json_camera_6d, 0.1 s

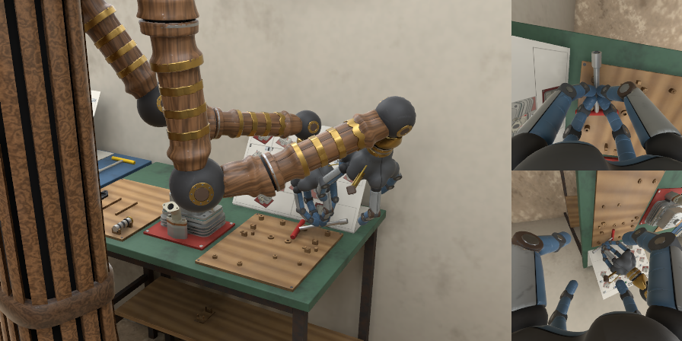R 232 51 1431, -16 56 81, -23 -82 52, 129, tips 0 -75 179, 74 0 179, 0 74 179, -75 0 179. L 185 141 1723, 17 94 30, 41 21 -89, 7, tips 0 13 177, 13 -2 178, 0 -14 177, -13 1 176. Base. Camera 807, 0 -93 -36
{"right": {"position": [0.232, 0.051, 1.431], "rotation": [-0.960, 0.098, -0.261, -0.226, -0.821, 0.524], "gripper": 0.129, "thumb": [0.000, -0.075, 0.179], "index": [0.074, 0.000, 0.179], "middle": [0.000, 0.074, 0.179], "ring": [-0.075, 0.000, 0.179]}, "left": {"position": [0.185, 0.141, 1.723], "rotation": [0.897, -0.272, 0.350, 0.410, 0.213, -0.887], "gripper": 0.007, "thumb": [0.000, 0.013, 0.177], "index": [0.013, -0.002, 0.178], "middle": [0.000, -0.014, 0.177], "ring": [-0.013, 0.001, 0.176]}, "base": [0.000, 0.000, 0.000]}

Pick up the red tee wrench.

{"right": {"position": [0.232, 0.051, 1.431], "rotation": [-0.960, 0.099, -0.261, -0.227, -0.820, 0.525], "gripper": 0.130, "thumb": [0.000, -0.075, 0.179], "index": [0.074, 0.000, 0.179], "middle": [0.000, 0.075, 0.179], "ring": [-0.075, 0.000, 0.179]}, "left": {"position": [0.183, 0.133, 1.721], "rotation": [0.897, -0.269, 0.351, 0.410, 0.213, -0.887], "gripper": 0.000, "thumb": [0.000, 0.009, 0.175], "index": [0.005, 0.000, 0.173], "middle": [0.000, -0.008, 0.174], "ring": [-0.007, 0.000, 0.173]}, "base": [0.000, 0.000, 0.000]}
